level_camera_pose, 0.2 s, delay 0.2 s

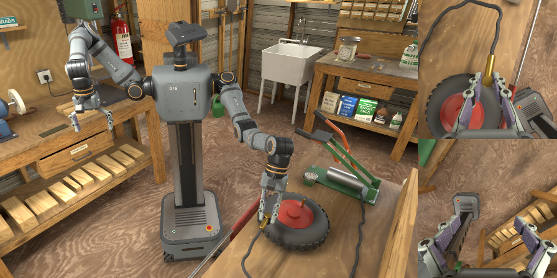R -432 500 867, 0 100 0, -99 0 -11, 106. L 186 673 603, -15 91 -38, -93 0 36, 22. Camera 814, 0 53 85, 100 1 0
R392625467500600500401500489106 L547668401485591462407500536022

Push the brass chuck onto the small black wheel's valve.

L567664415488592461404500529000
